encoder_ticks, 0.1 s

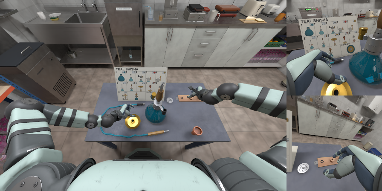R joints 130 63 37 124 49 35 9, 501 -317 941, 29 30 -91, 73 -68 1, 28, tips 13 11 104, 13 68 105, 5 36 62, -8 34 55. L joints 89 50 40 130 -21 42 -42, 416 70 856, 8 -70 -71, -99 -13 1, 37, tips 12 -5 105, 13 -74 106, 6 -36 62, -8 -34 55. Torso joints 736. Base. Head 0 55. Camera 126 0 1458, 57 0 -82, 0 -100 0
3530,2769,2467,3456,2602,2444,2153,28,13,11,104,13,68,105,5,36,62,-8,34,55,3060,2612,2504,3522,1808,2525,1571,37,12,-5,105,13,-74,106,6,-36,62,-8,-34,55,736,0,0,2048,2050,2673

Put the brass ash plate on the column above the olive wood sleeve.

3529,2768,2467,3455,2601,2444,2152,28,13,11,104,12,67,105,5,36,62,-8,34,55,2977,2635,2464,3481,1693,2478,1452,38,12,-5,105,13,-74,106,6,-37,62,-9,-35,54,736,0,0,2048,2050,2673
